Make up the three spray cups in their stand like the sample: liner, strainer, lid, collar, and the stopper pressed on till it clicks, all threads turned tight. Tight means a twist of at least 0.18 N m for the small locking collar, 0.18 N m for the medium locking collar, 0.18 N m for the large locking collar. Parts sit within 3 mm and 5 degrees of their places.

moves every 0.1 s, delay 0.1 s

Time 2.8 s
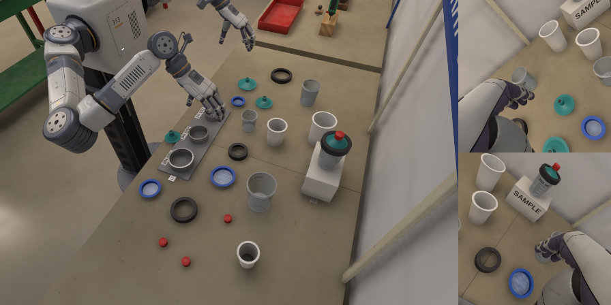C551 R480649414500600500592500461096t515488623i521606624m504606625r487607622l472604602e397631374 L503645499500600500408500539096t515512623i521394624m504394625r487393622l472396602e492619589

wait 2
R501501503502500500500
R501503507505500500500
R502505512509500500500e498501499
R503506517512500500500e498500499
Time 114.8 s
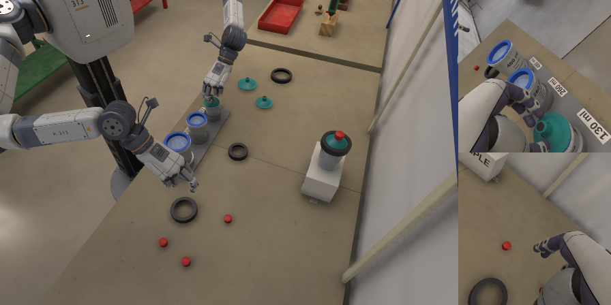C551 R462659356500600500592500461096t515490624i524604625m506605626r491540566l479539559e356617361 L482675462496600500555502584039t515481624i524425625m506428625r490459559l478460554e495610560

L516480507500503498500l500501505
L529488512500505500500r500501505
L541499516500507500500r500500502l500500502
L549509520500509500500r500500502l501500501
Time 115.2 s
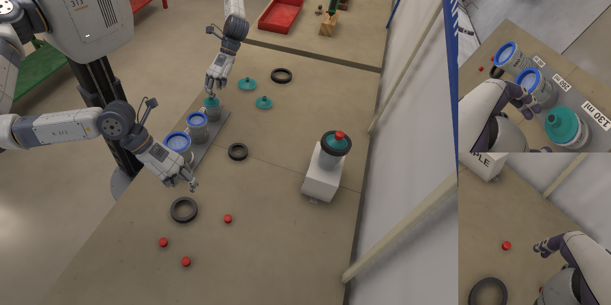C551 R461659356500600500592500461096t515490624i524604625m506605626r491540566l479539559e356617361 L490669466500600500559500581045t515484624i523423625m506423625r490460565l478461559e495608563

L551515521500510500500
L552518521500510500500
L552518521500510500500e505506485
L552518521500510500500e507505480
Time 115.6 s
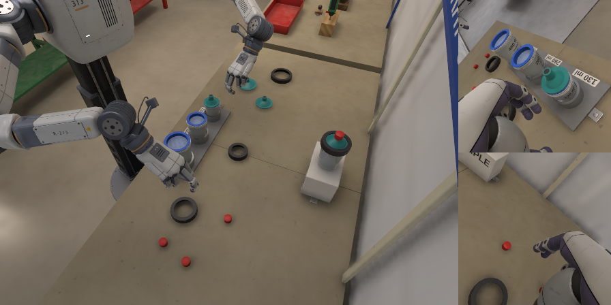C551 R462659356500600500592500461096t515490624i524604625m506605626r491540566l479539559e356617361 L512676475499600500570501571046t515484624i523423625m506423625r490460566l479461559e495611560

L551518520500510499500
L547518519500509499500
L541518517501507499500
L529515512501505499500
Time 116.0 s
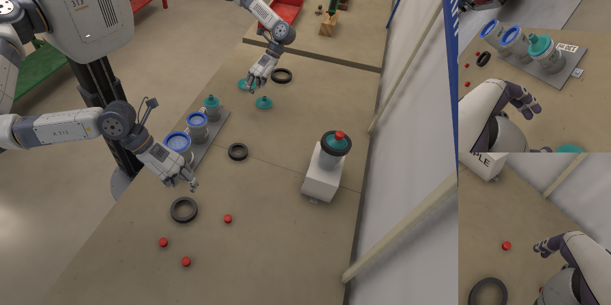C551 R462659356500600500592500461096t515490624i524604625m506605626r491540566l479539559e356617361 L531683483499600500578501562046t515484624i523423625m506423625r490460566l479461559e498614550

L516511506
L507505502
L502501501500501500500
hold
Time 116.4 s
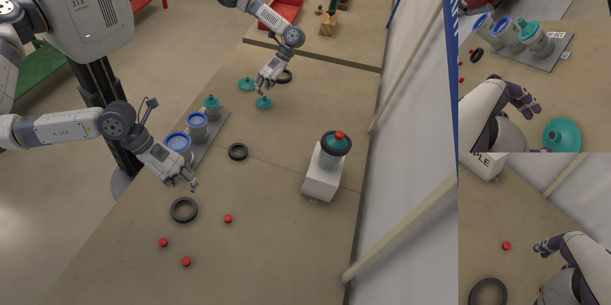C551 R462659356500600500592500461096t515490624i524604625m506605626r491540566l479539559e356617361 L535685485500600500580500560046t515484624i523423625m506423625r490460566l479461559e498615546

hold
hold
L500510499t500495500i500504500m500505500
L501518499
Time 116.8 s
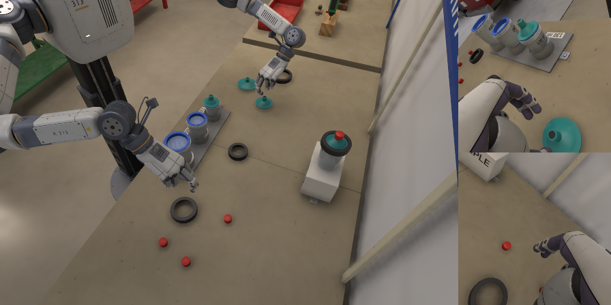C551 R462659356500600500592500461096t515490624i524604625m506605626r491540566l479539559e356617361 L535686485500600500580500560044t515483624i523424625m506425625r490460566l479461559e498616546

L500524500t500495500i500504500m500505500
L501524500t500496500i500504500m500504500
L500520500t500496500i500504500m500503500
L500514500i500504500
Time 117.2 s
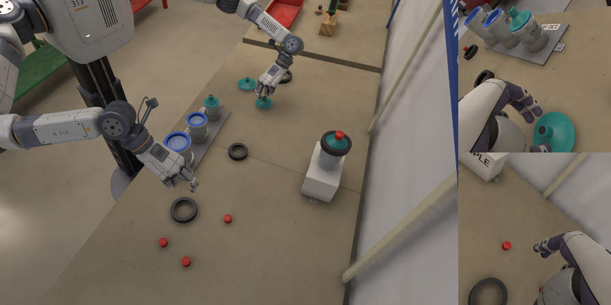C551 R462659356500600500592500461096t515490624i524604625m506605626r491540566l479539559e356617361 L535696485499600500580501560032t515477624i523429625m506431625r490460566l479461559e498620542

L500506500t501497499i500501500m500502499
Lt500499500i500501500m500501500
Lt500495499i500502500m500503499r500500499
L500500500t501489498i500505499m500505499r500500497l500500498
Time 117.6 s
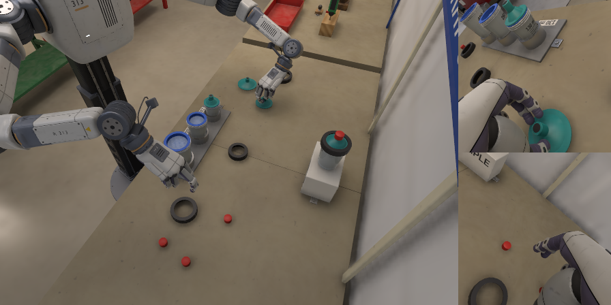C551 R462659356500600500592500461096t515490624i524604625m506605626r491540566l479539559e356617361 L535697485500600500580500560027t515474624i523432625m506433625r490460566l479461559e498621542

Lt500501500i500499500m500499500r499500500l500499500
Lt500500501i500503500m500503501r500500501l500500501
Lt499501502i500502501
L500499500t500498501
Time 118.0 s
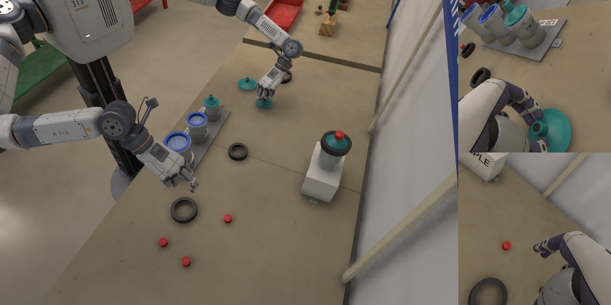C551 R462659356500600500592500461096t515490624i524604625m506605626r491540566l479539559e356617361 L535697485500600500580500560020t515471624i523435625m506436625r490460566l479461560e498621542

Lt500496500i500504500m500505500
Lt500494500i500505500m500505500
Li500505500m500505500
Lt500500499i500503500m500505500
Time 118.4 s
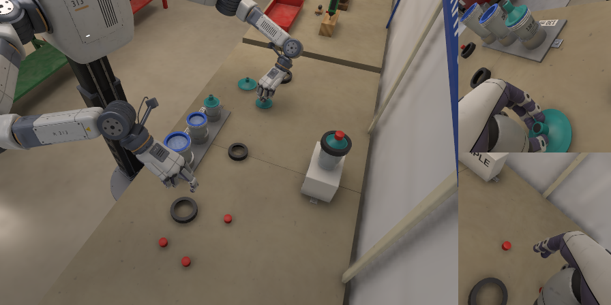C551 R462659356500600500592500461096t515490624i524604625m506605626r491540566l479539559e356617361 L535697485500600500580500560012t515467625i524439626m506441626r490460566l479461560e498621542

Lt501494498i500503499m500503499l500500499
Lt501487496i499505498m500504497r500500497l500500498
Lt502480493i499507497m500506496l501500497
L500497500t501482494r500500497
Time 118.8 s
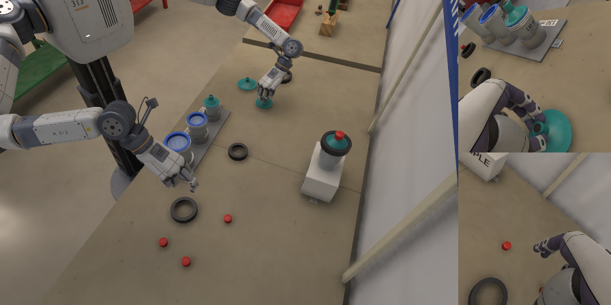C551 R462659356500600500592500461096t515490624i524604625m506605626r491540566l479539559e356617361 L535697485500600500580500560009t515465624i524439625m506442625r490460564l479461558e498621542

L499492500i498509497m499508497r500500497l501499497e502492504
L494482496r500500497
L487473490500501500500r500500497l500500498
L476468483500502500500r500500497l500500498
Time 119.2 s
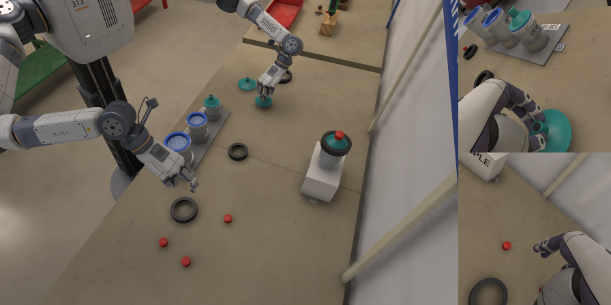C551 R462659356500600500592500461096t515490624i524604625m506605626r491540566l479539559e356617361 L533691483500600500580500560009t515465624i524439625m506443625r490460560l479460555e498617545

L466469476500503500500
L459471471500503500500m500507497r500499498l500499498
L456471468500503500500e502489503
L456472468500503500500e503491497
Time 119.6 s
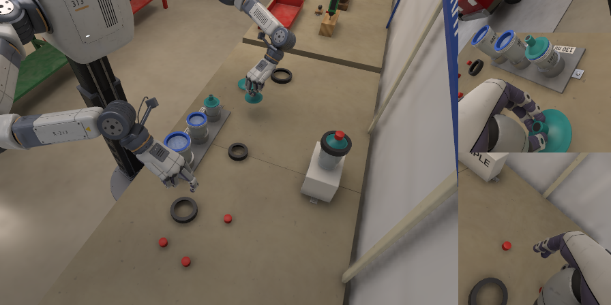C551 R462659356500600500592500461096t515490624i524604625m506605626r491540566l479539559e356617361 L518679472500600500582500557009t515465624i524439625m506443625r491459558l479460552e498613549

L455472468500503501500r499499498l500499499e503491494
L455473468500503501500
L455473467500503501500
L455477467499503500500r500498499l500499499
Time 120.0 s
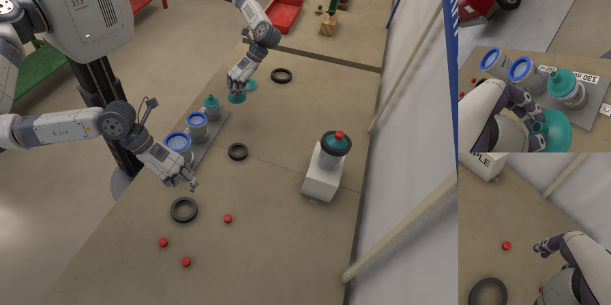C551 R462659356500600500592500461096t515490624i524604625m506605626r491540566l479539559e356617361 L501668459500600501585500553009t515465624i524439625m506443625r490458556l478459551e500610545

L453481466499504500500e504497478
L452487466500504500500e504498472
L451493465500504500500e503500467
L454500467500503501500e501503467
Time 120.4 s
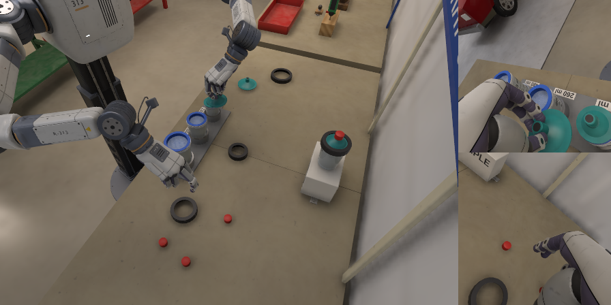C551 R462659356500600500592500461096t515490624i524604625m506605626r491540566l479539559e356617361 L479662443501600500588499548009t515465624i524439625m506443625r490457556l478458551e502610534

L459504470500503501500
L468506477
L480506486
L491505494499500500500
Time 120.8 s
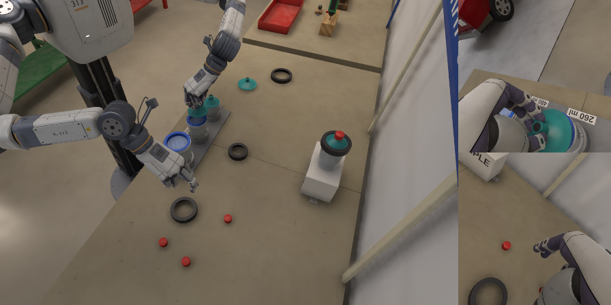C551 R462659356500600500592500461096t515490624i524604625m506605626r491540566l479539559e356617361 L469664435500600501589500546009t515465624i524439625m506443625r490457556l478458551e501611524

L497503498
L499501500
hold
hold
hold
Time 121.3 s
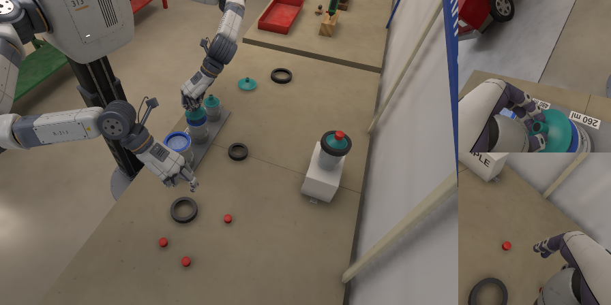C551 R462659356500600500592500461096t515490624i524604625m506605626r491540566l479539559e356617361 L468665435500600500589500546009t515465624i524439625m506443625r490457556l478458551e501612523

L502502500500500502500
L504504500500500504500t500485495i498510497
L503505500
L501505499
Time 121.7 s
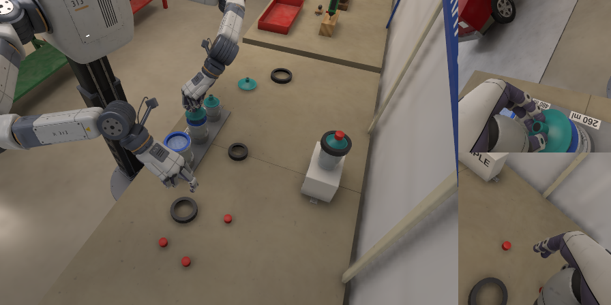C551 R462659356500600500592500461096t515490624i524604625m506605626r491540566l479539559e356617361 L469666435496600500589503546009t515465624i523439625m506443625r490457556l478458551e501613523

L500505499
L500506500
L500506500
L500506500
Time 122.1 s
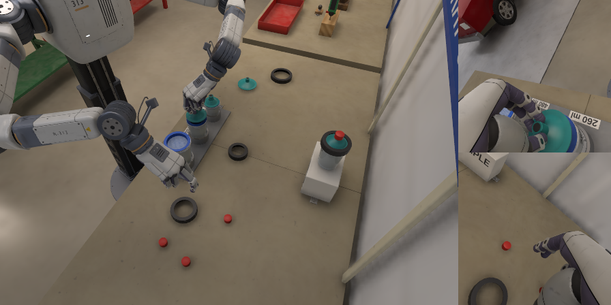C551 R462659356500600500592500461096t515490624i524604625m506605626r491540566l479539559e356617361 L469668435496600500589503546009t515465624i523439625m506443625r490457556l478458551e500615523

L500505500
L500505500
L500505500
L500506500
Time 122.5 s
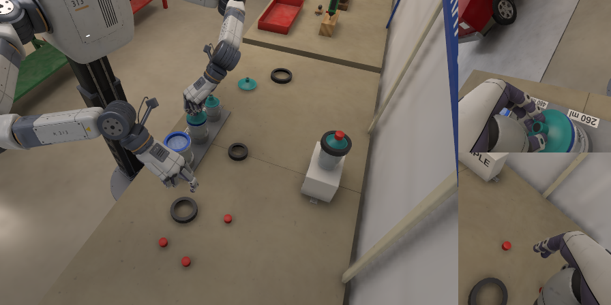C551 R462659356500600500592500461096t515490624i524604625m506605626r491540566l479539559e356617361 L469670435496600500589503546009t515465624i523439625m506443625r490457556l478458551e500616523

L500506500
L500505500
L500503500
L500500500
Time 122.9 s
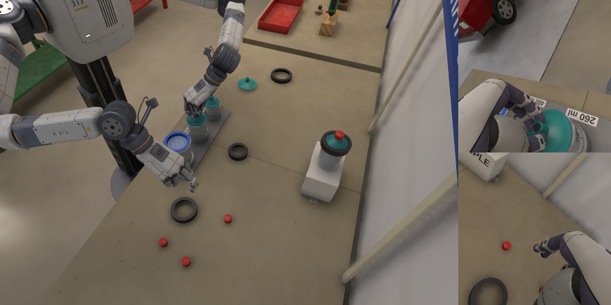C551 R462659356500600500592500461096t515490624i524604625m506605626r491540566l479539559e356617361 L469672435497600500589503546009t515465624i523440625m506443625r490457556l478458551e500616523

hold
hold
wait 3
R494500500 Lt500486496i499509497m500506497
R487500500 L500501500t500494498i500504499m500503499
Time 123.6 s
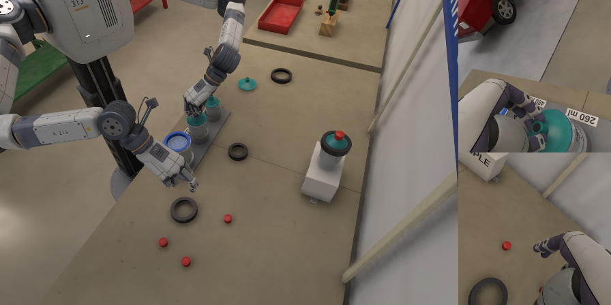C551 R461659356500600500592500461096t515490624i524604625m506605626r491540566l479539559e356617361 L469672435496600500589503546009t515465624i523440625m506443625r490457556l478458551e500616523

R474500500 Lt500501500i500499500m500499500
R463500499 Lt500503500i499497500m500497500
R457500499 L500500500t500504500i499495500m500495500
R458500499 L500498500t500513500i500487500m500485500r500501502l500501501
